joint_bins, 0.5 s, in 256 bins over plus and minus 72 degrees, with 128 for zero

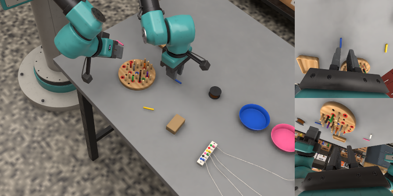R joints -8 53 74 33 54 41, 717 -46 118, 0 73 -68, -80 -41 -43, 20. L joints -12 73 43 -22 67 33, 845 104 52, 5 0 -100, 21 -98 1, 20. Camera 1395 -447 990, -45 36 -82, 57 82 5

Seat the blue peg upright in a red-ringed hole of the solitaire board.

118 125 138 110 117 71 54 131 141 102 128 137 127 54
